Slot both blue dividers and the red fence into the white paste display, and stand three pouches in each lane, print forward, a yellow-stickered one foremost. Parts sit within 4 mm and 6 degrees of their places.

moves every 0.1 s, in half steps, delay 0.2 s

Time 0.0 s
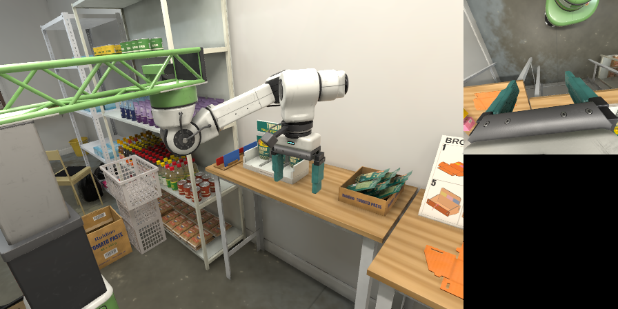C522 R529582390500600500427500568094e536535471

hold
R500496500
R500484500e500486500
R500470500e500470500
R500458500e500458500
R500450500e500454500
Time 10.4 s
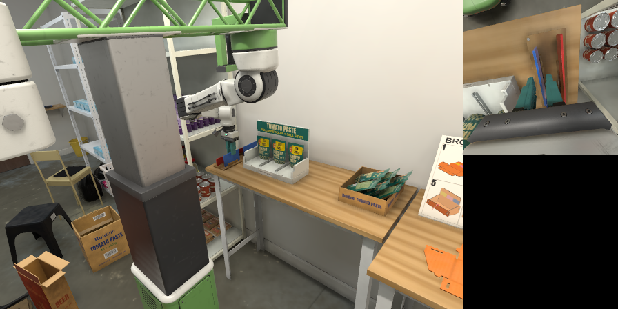C522 R485641592500600500430500572023e447556523

R500502500
hold
hold
R500498500500500500477
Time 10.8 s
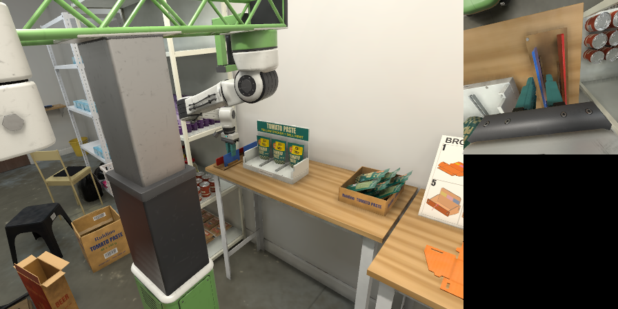C522 R485642592500600500430500572023e447557523

hold
hold
hold
hold
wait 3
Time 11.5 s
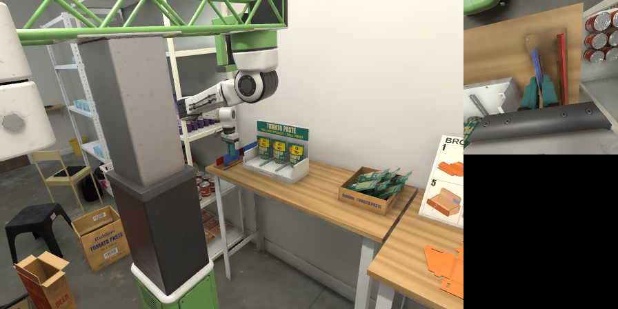C522 R485642592500600500430500572004e447557523

hold
R502490500
R502478500e494482501
R502458498e490470502
R503440495e486464498
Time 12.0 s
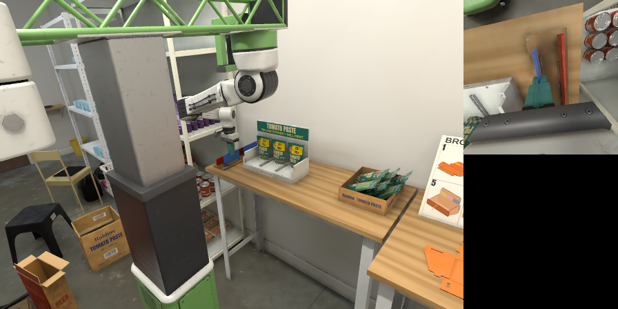C522 R485641592500600500430500572003e447555523

R510424488e483458497
R519418479e480458491
R533428464e482460491
R547446452
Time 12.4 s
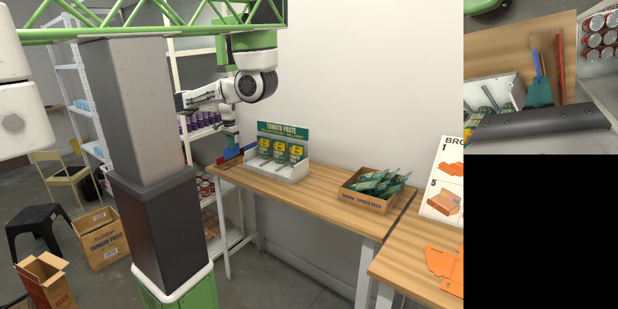C522 R486627590500600501430500572003e443547522

R561466437
R569482426
R574494419e500498500
R574500417e505502505
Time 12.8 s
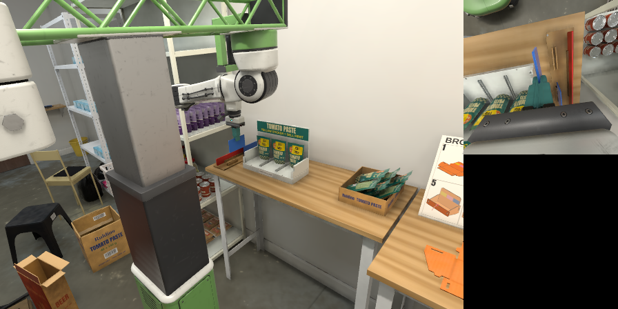C522 R498617579500600501430499572003e441543520

R576502417e510504513
R576504417
R576504419
R574504421
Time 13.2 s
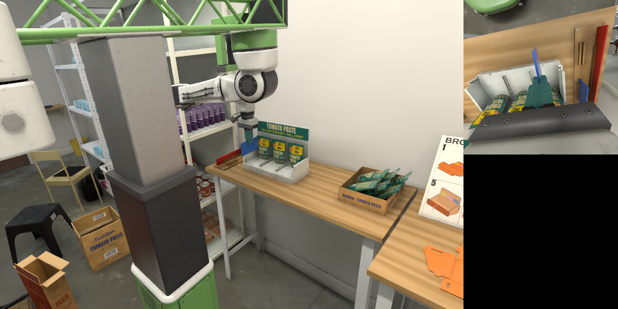C522 R514617561500600501430499572003e443544522

R572504432
R569506448
R563506474e551514542
R558508497
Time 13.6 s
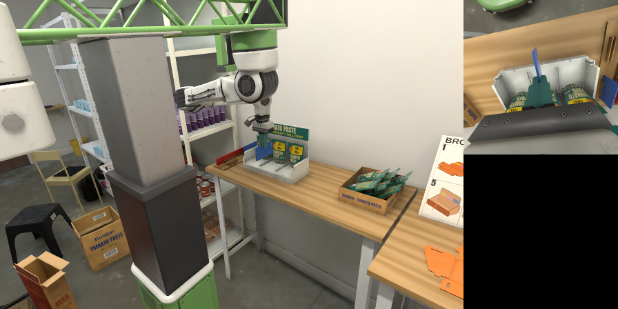C522 R530618545500600501430500572003e451549530

R554510520
R550510534
R542508536500502500500
R531508531
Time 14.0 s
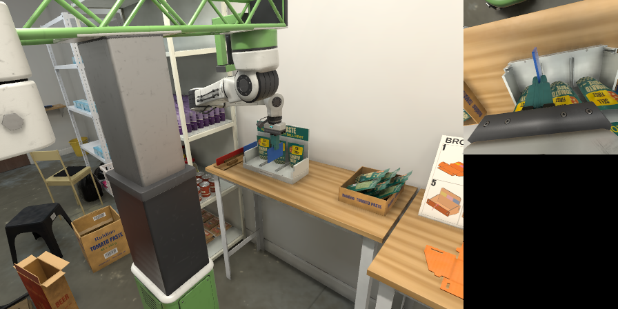C522 R542620546500600500430500572003e462552538

R522504523
R514502514
hold
R502500502
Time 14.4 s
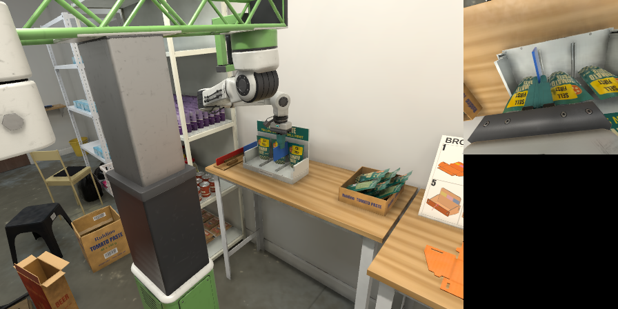C522 R549622552500600500431500572003e468553541

hold
hold
hold
R500504500
R502508502502500500500
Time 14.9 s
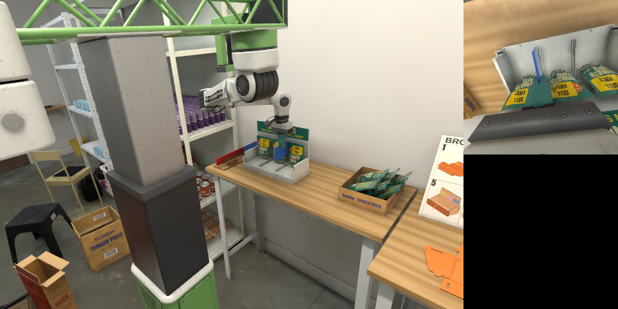C522 R549622553500600500431500572003e468553541

R503510504
R502510502
R500510502
R500510500
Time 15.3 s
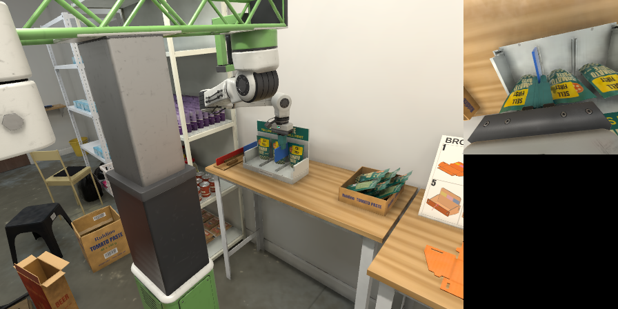C522 R550624553500600501431499572003e468554541

R500510500
R500510500
R500510500
R500510500
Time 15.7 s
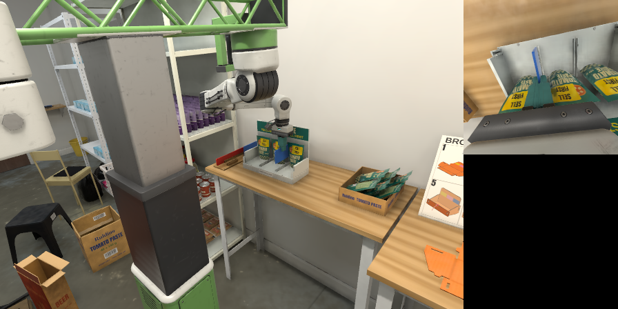C522 R550626553500600501431499572003e469556541

R500512500
R500512500
R500510498e498500500
R500510500e502500502
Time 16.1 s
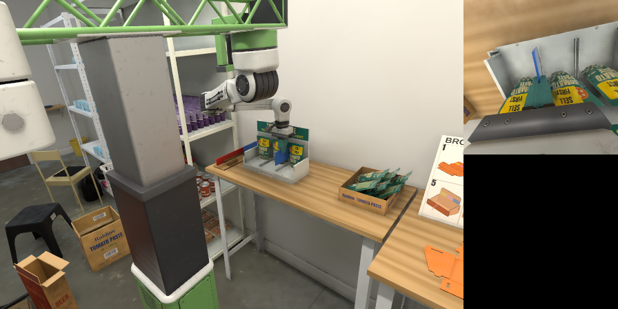C522 R550629553500600501431499572003e469557541

R500510500e502504500
R500510500e500506498
R500510500e500506498
R500510500e500506498
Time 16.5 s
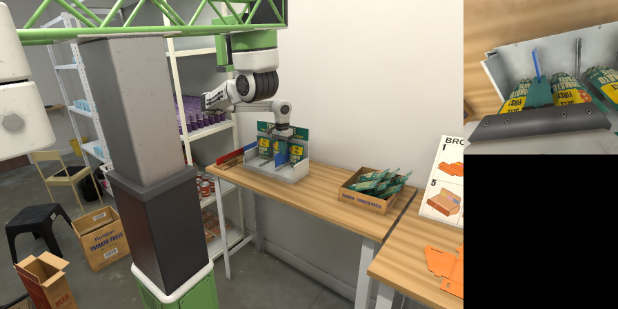C522 R550631553500600501431499572003e469558541

R500510500e502504500
R500510500
R500510500
R500510500
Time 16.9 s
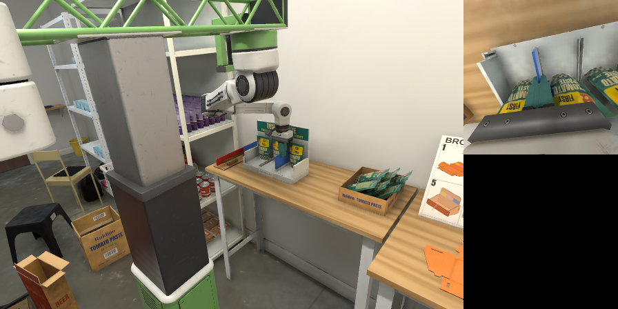C522 R550634553500600501431499572003e470559540

R500512500
R500512500
R500510500
hold
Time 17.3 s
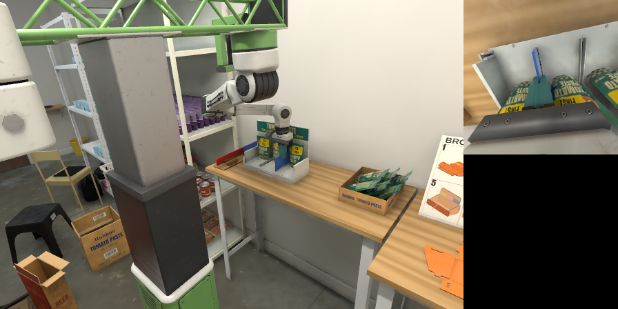C522 R550637553500600501431499572003e470560540

R500500500
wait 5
R500500498500500500521
hold
hold
hold
hold
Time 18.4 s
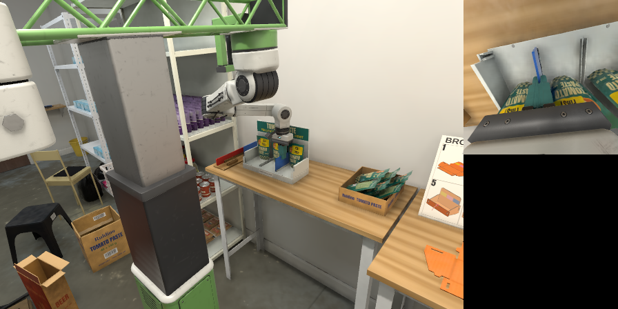C522 R550637553500600501431499572007e470561540

hold
R500498500
R500490500
R498482500
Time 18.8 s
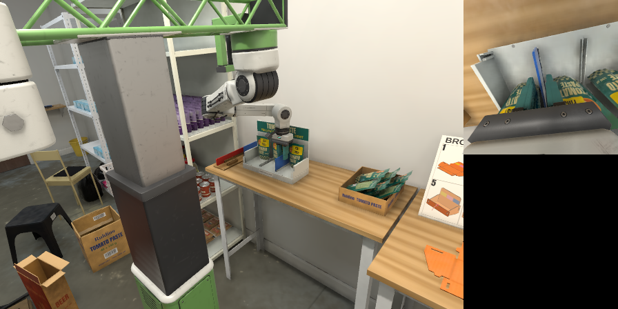C522 R550637553500600501431499572024e470561540

R488470502
R479460506
R464456516
R450460526
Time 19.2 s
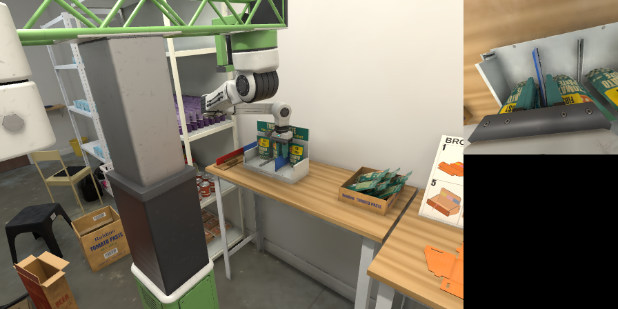C522 R548632554500600501431499572024e467557540

R436470543
R428482554e451472473
R425492565e457476475
R426498571e468484479
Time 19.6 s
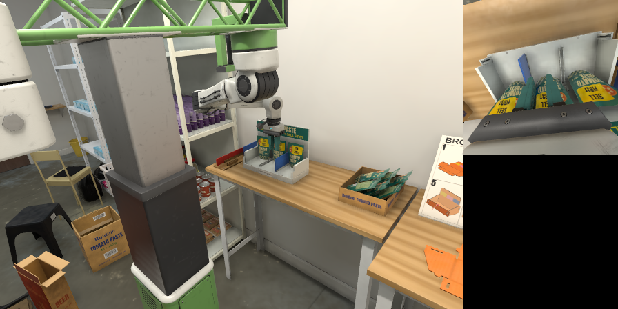C522 R536625561500600501431500572024e457551535

R427500575e477490483
R427500577e482490487
R429500574e489492492
R429502574e493496495
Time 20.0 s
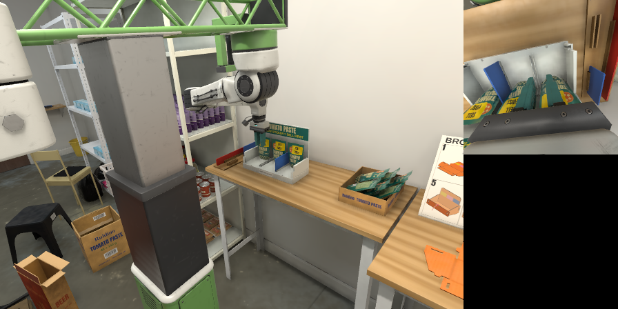C522 R520624576500600500431500572024e452548531

R431502574e500498500
R435502575e507496507
R455504574
R477508573
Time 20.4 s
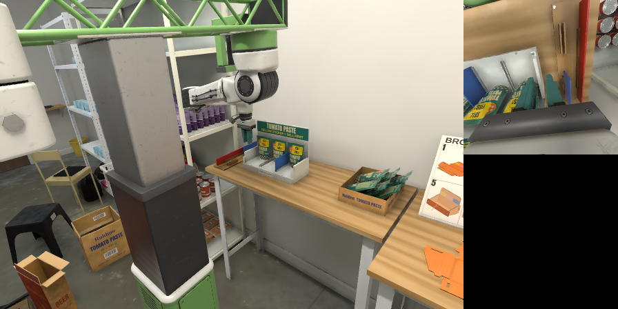C522 R505624593500600500431500572024e453548532

R508512572
R529512568502498500500
R542512558
R546512545
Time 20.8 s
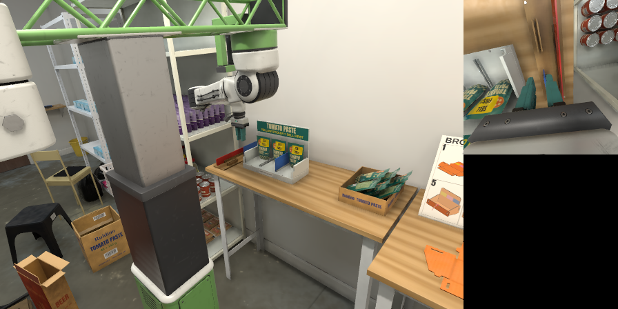C522 R502626608500600500431500572024e463550540

R537510530
R523506519
R510500511
hold
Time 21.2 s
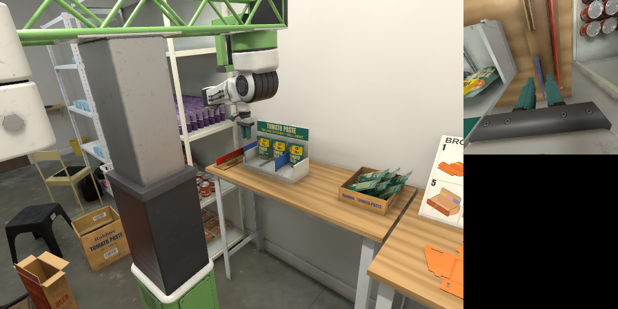C522 R509629617500600500430500572024e474552545

hold
hold
R504512501e509498507
R511526504
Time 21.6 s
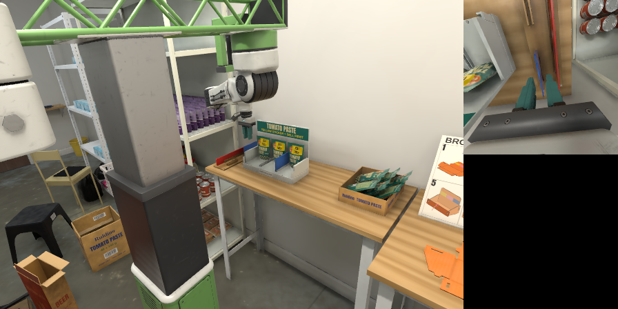C522 R510629618500600501430500572024e474552545

R513542506
R515552506
R511546502
R504532501
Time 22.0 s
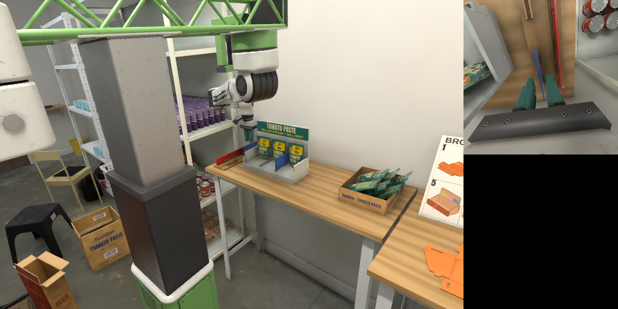C522 R513637619500600501430500572024e480555547

R500516500
R500506500
R500500500
hold
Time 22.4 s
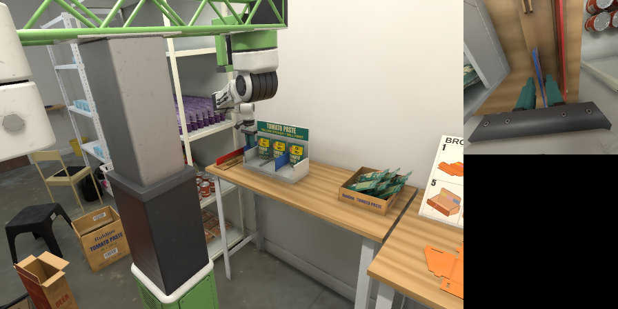C522 R513642620500600501430500572024e482558547

hold
hold
R500498500500502500476
hold
R500500500500500500500
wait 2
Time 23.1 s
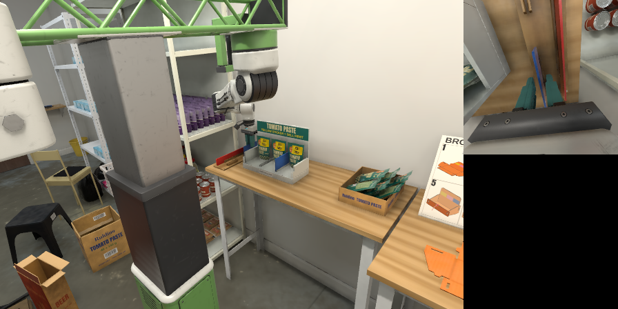C522 R513642620500600501431500572024e482558547

hold
hold
hold
R500494498
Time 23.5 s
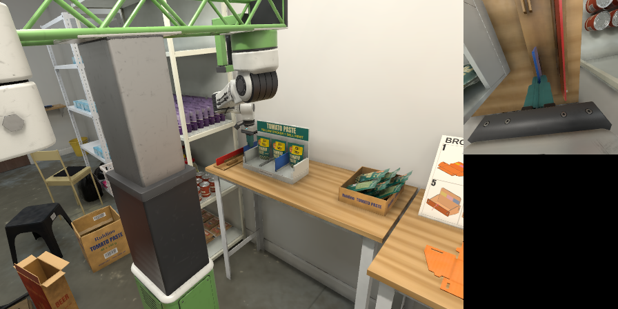C522 R513642620500600501431500572003e482558547

R500484498
R495472495
R488460490
R476448478
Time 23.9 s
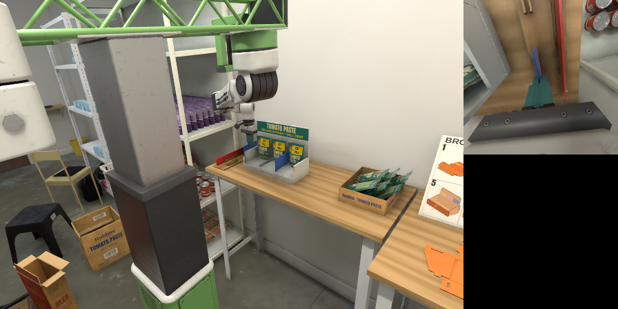C522 R513640619500600501431499572003e480556546

R464442463e429464475
R447442450e415464461
R435450438e408470448
R436458429e411474441
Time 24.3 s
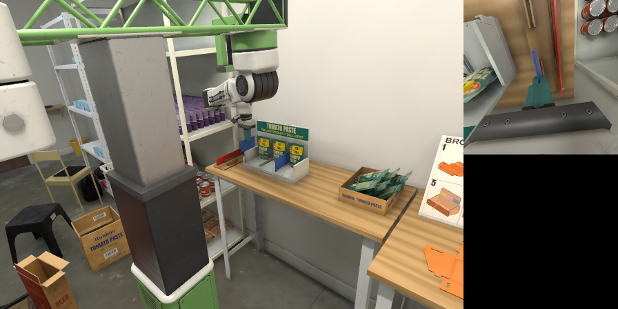C522 R507629613500600502431499572003e466550541

R445462424e419476438
R464468417e429482439
R486474413e442484445
R512484409e456492452
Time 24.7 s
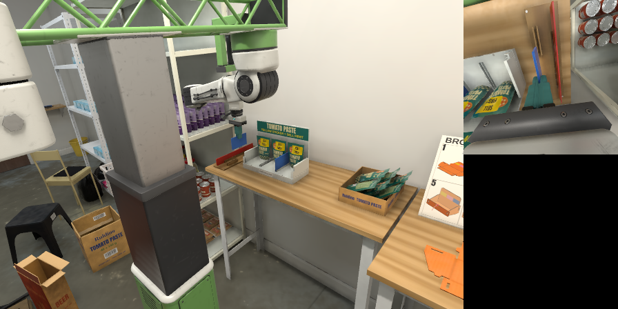C522 R495620598500600502431499572003e448545528

R536490407e470492466
R554496408e482498479
R564500411e492506489
R568504420e502510502
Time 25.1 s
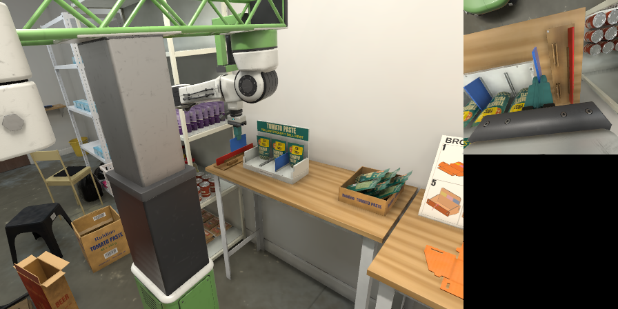C522 R499617578500600502431499572003e441543520

R568508434e512510514
R566508457
R562508482
R558510507
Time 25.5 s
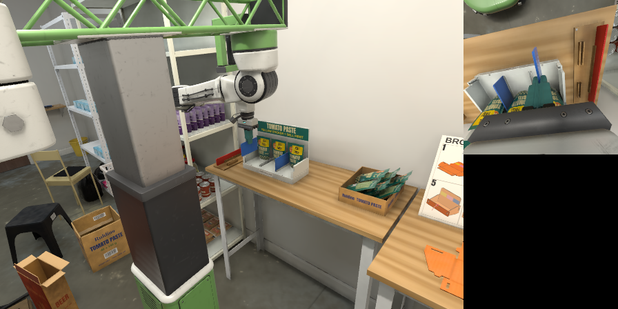C522 R513618563500600501431499572003e443545522

R553512528
R545510537
R538508534
R528506526
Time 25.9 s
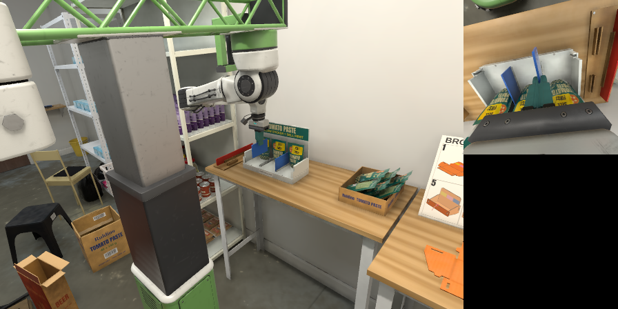C522 R525620565500600501431500572003e452549531

R519504517
R510500511e509496509
R505500505e501492504
hold
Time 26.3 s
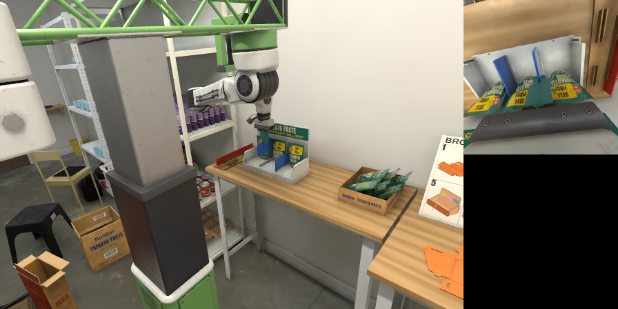C522 R531622571500600501431500572003e457550535

hold
hold
R500500500
R502504502502500500500
R504510501
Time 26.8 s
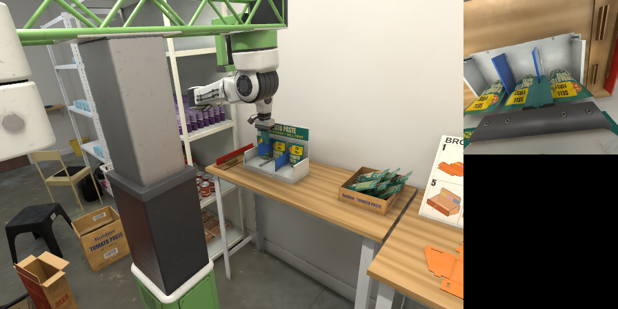C522 R531622571500600501431500572003e457549535

R502510502
R500510502
R500510500
R502512500
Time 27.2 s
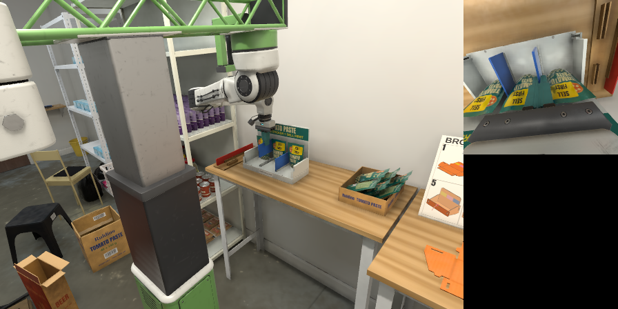C522 R531624572501600502431499572003e458550535

R502510500
R500510498
R500510500
R500510500
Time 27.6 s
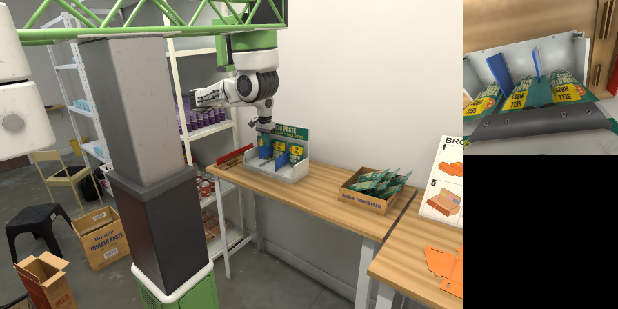C522 R532626572501600502431499572003e458552535

R500510500
R500510500
R500512500
R500512500
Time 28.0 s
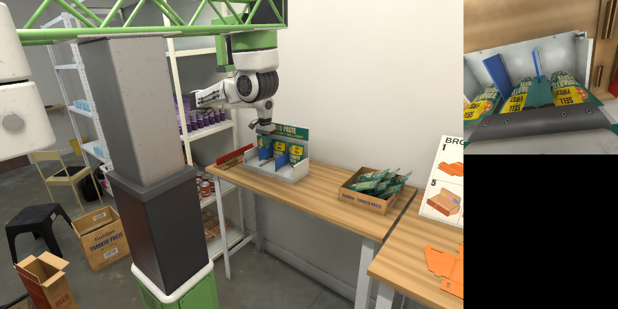C522 R532629572501600502431499572003e459553535

R500510500
R500510500
R502510498
R500510498
